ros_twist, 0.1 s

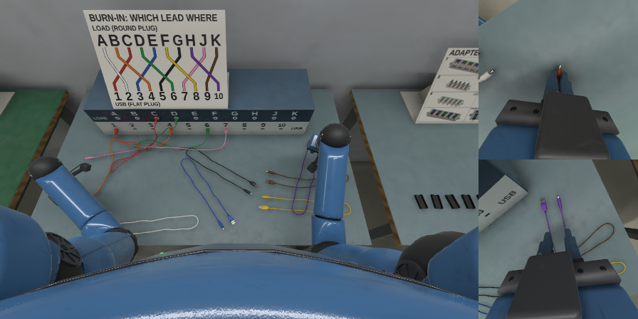R 509 -292 90, 34 -15 -93, -39 -92 0, 26. L 325 574 16, -18 13 -97, 59 81 0, 9. Base. Head 0 62. Camera 94 0 803, 47 0 -88, 0 -100 0

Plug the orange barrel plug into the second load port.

right_twist: {linear: {x: 0.117, y: -0.004, z: -0.015}, angular: {x: 0.00, y: 0.00, z: 0.00}}
right_gripper: {position: 0.026}
left_twist: {linear: {x: 0.055, y: -0.045, z: 0.122}, angular: {x: -0.08, y: -0.01, z: -0.35}}
left_gripper: {position: 0.000}
cmd_vel: {linear: {x: 0.000, y: 0.000}, angular: {z: 0.00}}
head: {pan: 0.00, tilt: 0.00}
